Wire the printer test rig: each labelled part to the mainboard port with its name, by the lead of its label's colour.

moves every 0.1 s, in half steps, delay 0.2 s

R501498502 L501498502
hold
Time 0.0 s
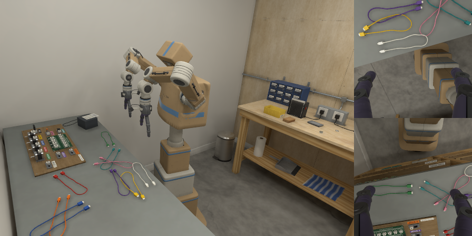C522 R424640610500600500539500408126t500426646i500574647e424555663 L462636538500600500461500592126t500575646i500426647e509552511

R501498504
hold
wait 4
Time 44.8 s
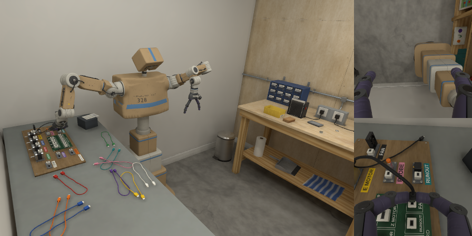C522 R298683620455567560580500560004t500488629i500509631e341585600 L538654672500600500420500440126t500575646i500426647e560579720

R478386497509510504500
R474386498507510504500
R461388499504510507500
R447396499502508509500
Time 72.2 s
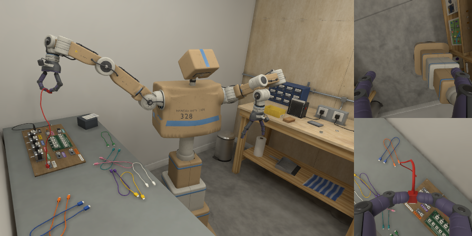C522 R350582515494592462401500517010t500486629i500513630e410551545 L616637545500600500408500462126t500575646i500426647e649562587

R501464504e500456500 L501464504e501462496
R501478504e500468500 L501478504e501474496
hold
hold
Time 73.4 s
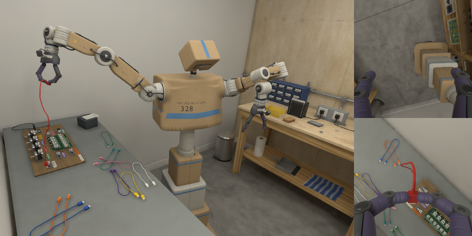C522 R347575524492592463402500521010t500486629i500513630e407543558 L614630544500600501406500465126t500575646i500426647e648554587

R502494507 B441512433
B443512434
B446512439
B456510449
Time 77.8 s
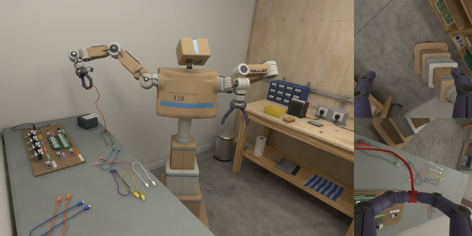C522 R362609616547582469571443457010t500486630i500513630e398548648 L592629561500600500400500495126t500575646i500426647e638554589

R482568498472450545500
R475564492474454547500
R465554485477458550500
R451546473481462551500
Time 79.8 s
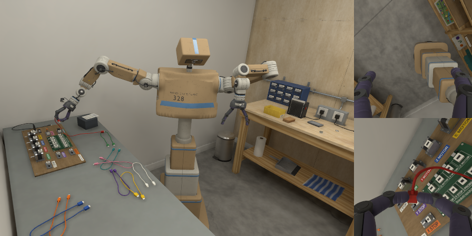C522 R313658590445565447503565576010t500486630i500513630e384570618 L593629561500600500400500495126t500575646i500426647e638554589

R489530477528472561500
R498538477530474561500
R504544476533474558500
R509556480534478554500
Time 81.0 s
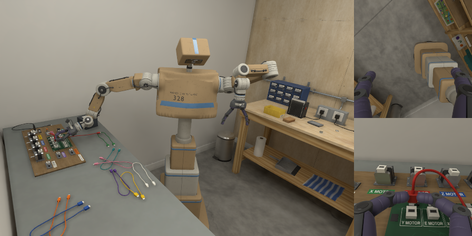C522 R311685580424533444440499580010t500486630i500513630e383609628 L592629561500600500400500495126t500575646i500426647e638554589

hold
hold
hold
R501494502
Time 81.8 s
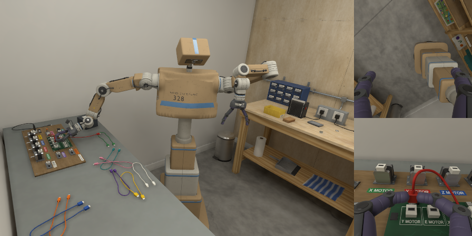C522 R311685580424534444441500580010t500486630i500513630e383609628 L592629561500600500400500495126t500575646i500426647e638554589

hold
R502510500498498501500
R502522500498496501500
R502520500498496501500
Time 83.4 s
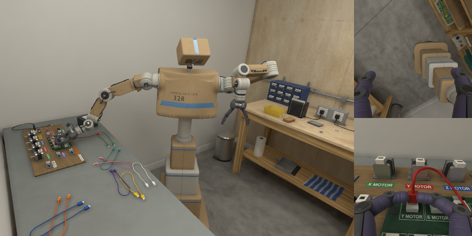C522 R311691579425533442439500579010t500486630i500513630e386617629 L593629561500600500400500495126t500575646i500426647e638554588

R502510500503500495500
R502512500503500495500
R501512502503500495500
R501514502
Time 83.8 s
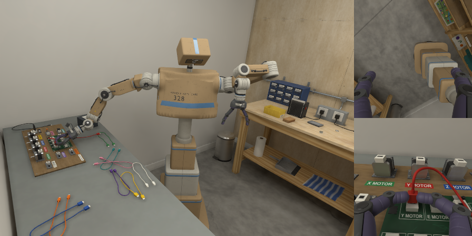C522 R311692579426535443439500579010t500486630i500513630e385616629 L593629561500600500400500495126t500575646i500426647e638554588

R500510500503500497500
R500512500503500495500
R500514500503500495500
hold
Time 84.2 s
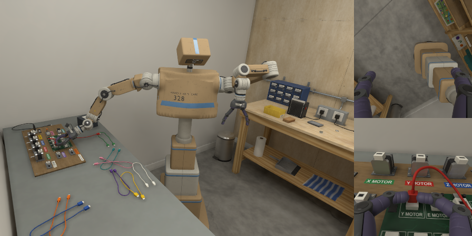C522 R311692579427538444439500579010t500486630i500513630e385616628 L593629561500600500400500495126t500575646i500426647e638554588

hold
R500504502t500512492i500481488
R501498502t500504498i500492497
R501496502t500499500i500501500
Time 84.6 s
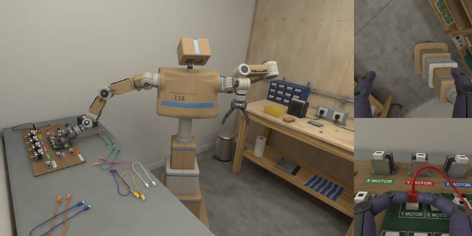C522 R311692579427539444439500579010t500486630i500513630e385615628 L593629561500600500400500495126t500575646i500426647e638554588

Rt500497500i500503500
R507494506t500495500i500505500
R514490512t500493500i500507500
R520480517t500495500
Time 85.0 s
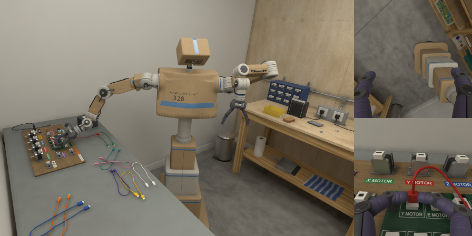C522 R311692579427540444439500579015t500483630i500515630e384613628 L592629561500600500400500495126t500575646i500426647e638554588

R522474518t500498500i500503500
R516480512
Rt500501500
hold
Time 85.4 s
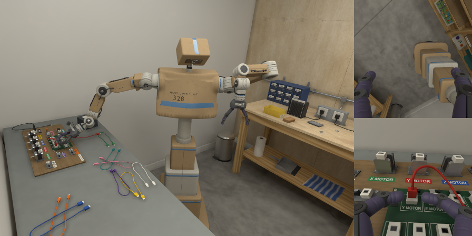C522 R314689582427540444439500579026t500478630i500521630e382607628 L593629561500600500400500495126t500575646i500426647e638554589

hold
R505488505
R506478508
R508464510
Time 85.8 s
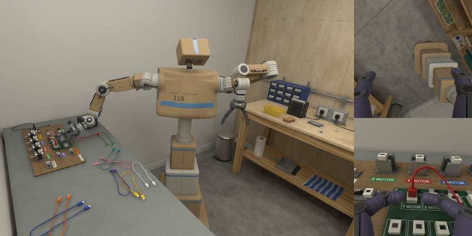C522 R315688583427540444439500579025t500479630i500521630e382607628 L592629561500600500400500495126t500575646i500426647e638554589

R508450510
R506440510
R504434507
R505436505
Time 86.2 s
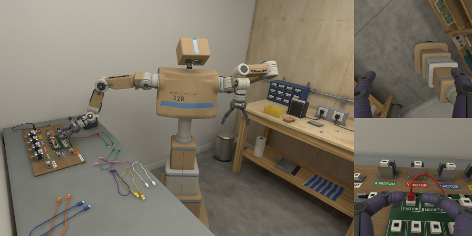C522 R316679584427540444439500579025t500479630i500521630e381597625 L593629561500600500400500495126t500575646i500426647e638554589

R503444505
R503458503
R501470502
R501484502
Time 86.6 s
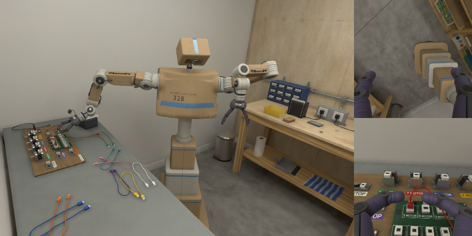C522 R316669585427540444439500579025t500479630i500521630e381586620 L593629561500600500400500495126t500575646i500426647e638554589

hold
hold
B500500501
B497497509
B493493525
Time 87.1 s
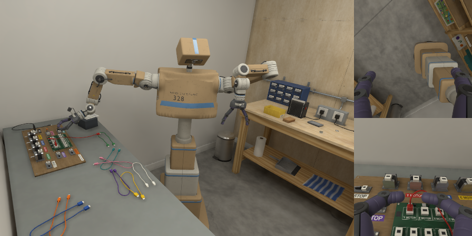C522 R316667585427540444439500579025t500479630i500521630e381585619 L593629561500600500400500495126t500575646i500426647e638554589

R501496504 B489488542
B486485556
B484482564
B483481568
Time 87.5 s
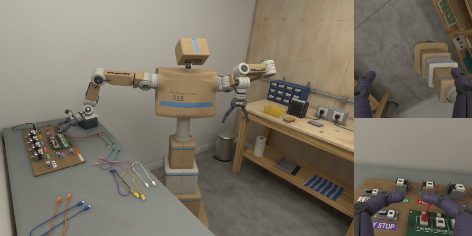C522 R319667566434540436431500572025t500479630i500521630e379585608 L596629573500600500401500484126t500575646i500426647e638554605

B483481566
B485484557
B488487546
B492492529
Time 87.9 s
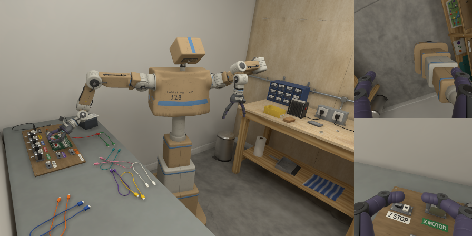C522 R327667536447540425418500558025t500479630i500521630e379584588 L598629593500600500406500466126t500575646i500426647e633554633

hold
hold
hold
hold
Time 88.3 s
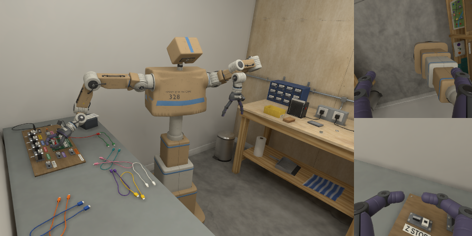C522 R330667528451540423416500554025t500479630i500521630e380584582 L598629599500600500408500462126t500575646i500426647e631554641

hold
hold
hold
hold
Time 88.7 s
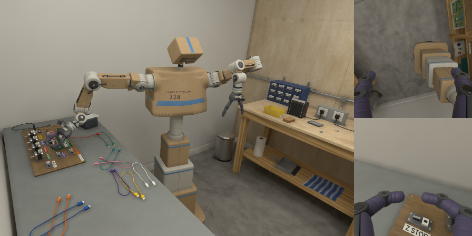C522 R330667528451540423416500554025t500479630i500521630e380585582 L598629599500600500408500462126t500575646i500426647e631554641

R502494509504500499500
R503492519514498495500
R504490534525498492500
R504484548532498487500
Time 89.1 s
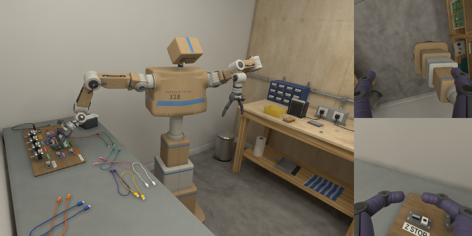C522 R330667529452544424415499553025t500479630i500521630e380582581 L598629599500600500408500462126t500575646i500426647e631554641

R507480564537502482500
R508476576540504479500
R513482588541504475500
R518492595539504475500
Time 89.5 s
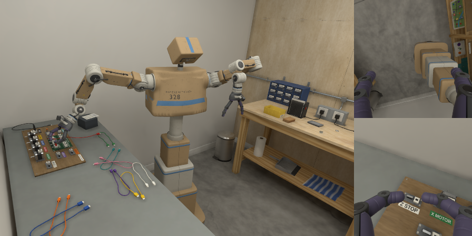C522 R332664542458567438415495553025t500479630i500521630e387569576 L598629599500600500408500462126t500575646i500426647e631554641

R522502604538506472500
R524512613538506472500
R527516616536506472500
R529514614534506471500
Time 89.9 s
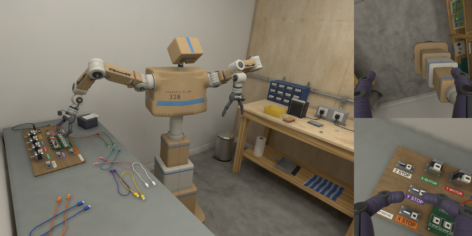C522 R336665563470587461416496555025t500479630i500521630e390564574 L598629599500600500408500462126t500575646i500426647e631554641

R532512619536506472500
R531510615533506473500
R533510617534506471500
R534510613531508473500
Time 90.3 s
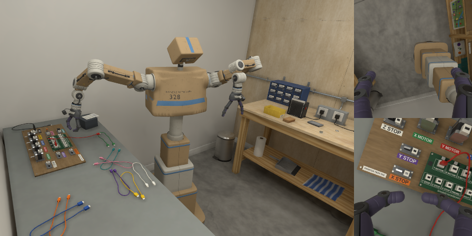C522 R342669587487598485418498558025t500479630i500521630e388567576 L598629599500600500408500462126t500575646i500426647e631554641

R536520612531508475500
R538532606529510474500
R538546604529508474500
R539552600527508476500
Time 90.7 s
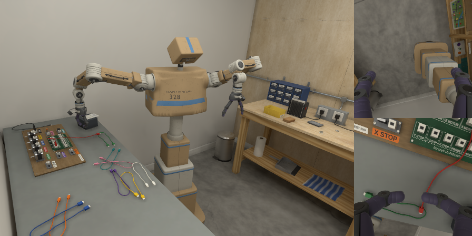C522 R350673610506600506422500562025t500479630i500521630e383574579 L598629599500600500408500462126t500575646i500426647e631554641

R542552597526508480500
R538546586523506481500
R532546570520504484500
R524544551513502489500
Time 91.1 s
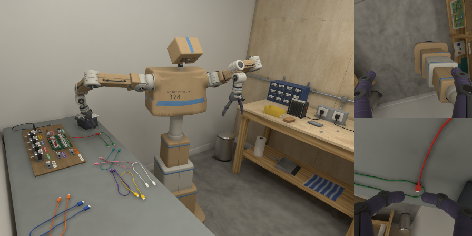C522 R358684630522595524425501567025t500479630i500521630e378585585 L598629599500600500408500462126t500575646i500426647e631554641

R515536531507502496500
R507524514
R501512504502500500500
hold
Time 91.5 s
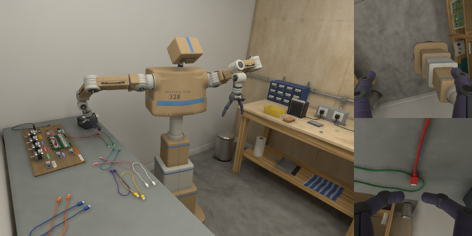C522 R362692638527592529427500568025t500479630i500521630e376591589 L598629599500600500408500462126t500575646i500426647e631554641

hold
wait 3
R502498500
hold
R501498502
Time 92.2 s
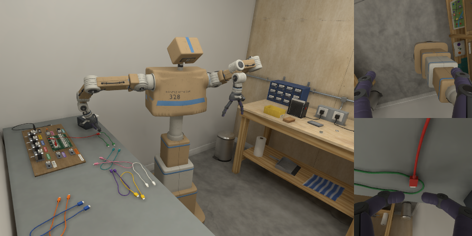C522 R362693637527591530427500568025t500479630i500521630e376592589 L598629599500600500408500462126t500575646i500426647e631554641

hold
hold
R501520504500504498500
R499540506500508498500
R499538506500508498500
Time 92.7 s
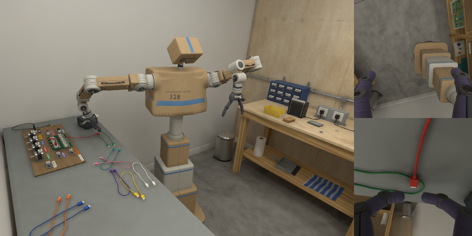C522 R362694637528591530427500569025t500479630i500521630e376593590 L598629599500600500408500462126t500575646i500426647e631554641

R499526504
R501512502
R501506502
hold
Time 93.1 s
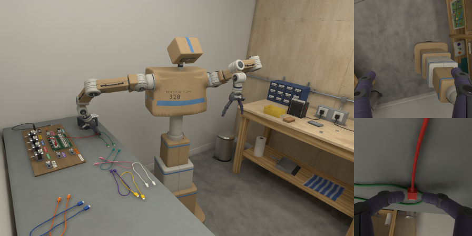C522 R362701638530591529430501571025t500479630i500521630e375598594 L598629599500600500408500462126t500575646i500426647e631554641

R501500502
hold
hold
Rt500505500i500496500
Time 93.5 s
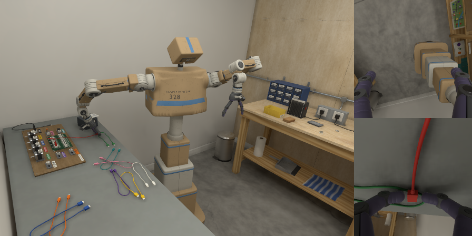C522 R362702638530591529430501571025t500479630i500521630e375599594 L598629599500600500408500462126t500575646i500426647e631554640

hold
Ri500496500
Rt500503500i500496500
Ri500496500
Rt500503500i500496500
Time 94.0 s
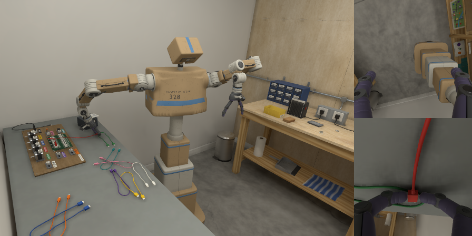C522 R362702638530591529430500571016t500484630i500517630e375599594 L598629599500600500408500462126t500575646i500426647e631554640

Rt500501498i500496498
Rt500507495i500487493
Rt500513491i500479486
Rt500514491i500478485
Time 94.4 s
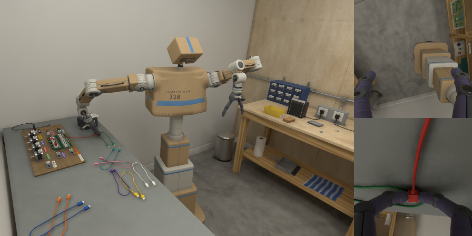C522 R362702638530591529430500571013t500485630i500514630e375599594 L598629599500600500408500462126t500575646i500426647e631554641

Rt500516491i500477485
hold
Ri500476484
Rt500515490
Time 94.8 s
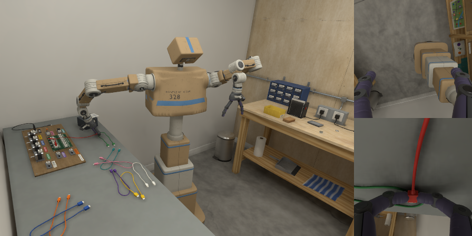C522 R362702638530591529430500571010t500486629i500513630e375599594 L598629599500600500408500462126t500575646i500426647e631554641

hold
R500496502
R501486502
R500472500500500502500
R494454490497498503500
R484440480496498507500
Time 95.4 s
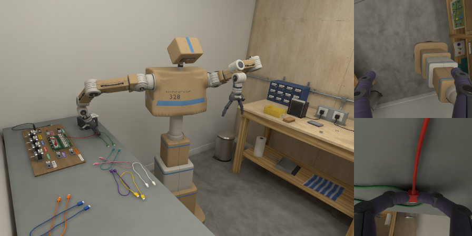C522 R362700638530591529430500571010t500487629i500514630e375597593 L598629599500600500408500462126t500575646i500426647e631554641

R468430461493498513500
R455430441488496516500
R446428429485496519500
R444430426484496523500
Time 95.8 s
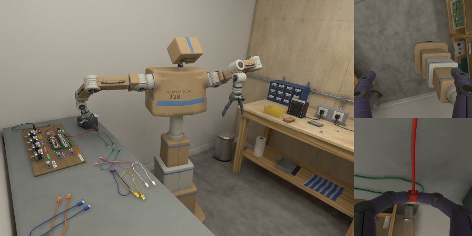C522 R356688631523594526428498570010t500487629i500514630e378587586 L598629599500600500408500462126t500575646i500426647e631554640

R441428422482496524500
R443434422480496524500
R440436419477496525500
R442442420475498527500
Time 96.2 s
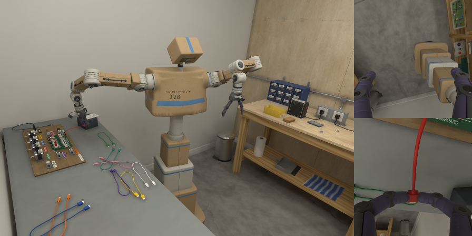C522 R344674614506599515427494568010t500487629i500514630e382576580 L598629599500600500408500462126t500575646i500426647e631554641

R440442417472498528500
R442440418473498526500
R442436420473498526500e511474497
R441432422470498528500
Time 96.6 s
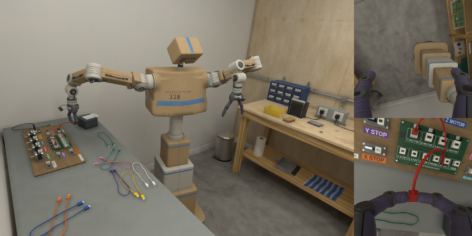C522 R331662596487599497427492568010t500487629i500514630e385568579 L598629599500600500408500462126t500575646i500426647e631554641

R444430426470498528500
R445424424470498528500
R448422427471498526500
R450420428471496526500
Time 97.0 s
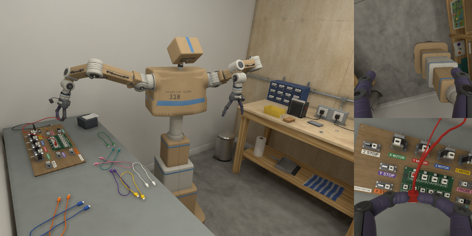C522 R318648579469593478427492568010t500487629i500514630e388563579 L598629599500600500408500462126t500575646i500426647e631554641

R451416430471496526500
R453416433471498526500
R454430443471500524500
R455454456474500522500
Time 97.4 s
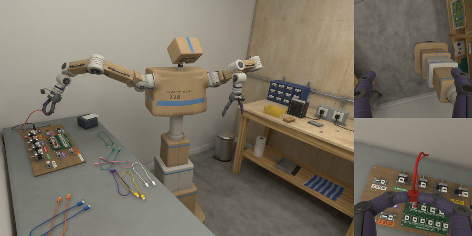C522 R307631563455580459427493568010t500487629i500514630e389558581 L598629599500600500408500462126t500575646i500426647e631554641

R457502483477502519500
R457548508477506517500
R460586527480510514500i500475482
R466606537480512514500
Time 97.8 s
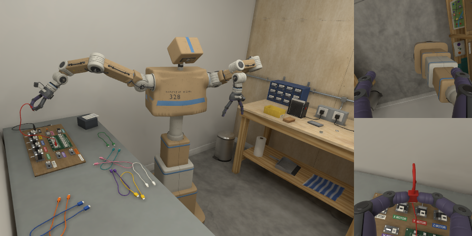C522 R298626555444564447429495570010t500487629i500514630e385562584 L598629599500600500408500462126t500575646i500426647e631554641

R473614541482512514500
R481616543484514515500
R490614539486514515500
R495612536486514515500
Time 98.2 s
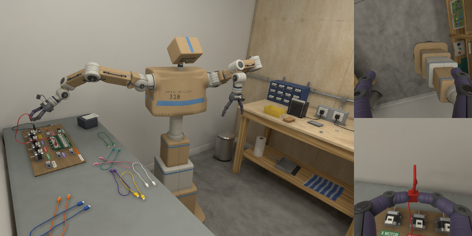C522 R290648561435551444435499576010t500487629i500514630e377580589 L598629599500600500408500462126t500575646i500426647e631554641

R500598527491510512500
R504584517494506507500
R503560511
R502536507
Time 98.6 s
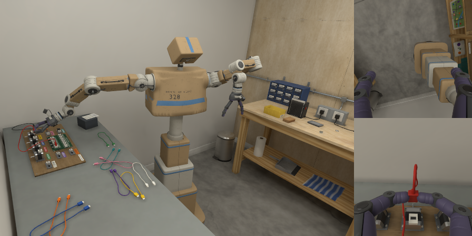C522 R289669567426540446441500581010t500487629i500514630e376599592 L598629599500600500408500462126t500575646i500426647e631554641

R503514505
hold
R501496502
hold
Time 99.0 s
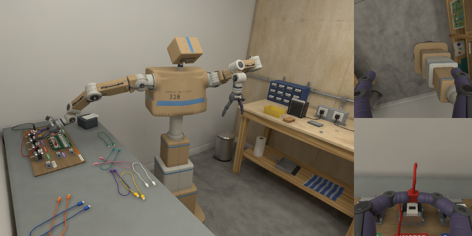C522 R289677568426540446441500581010t500487629i500514630e376604593 L598629599500600500408500462126t500575646i500426647e631554641

hold
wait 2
R501510502500500502500
R501520502
R501520502500500502500
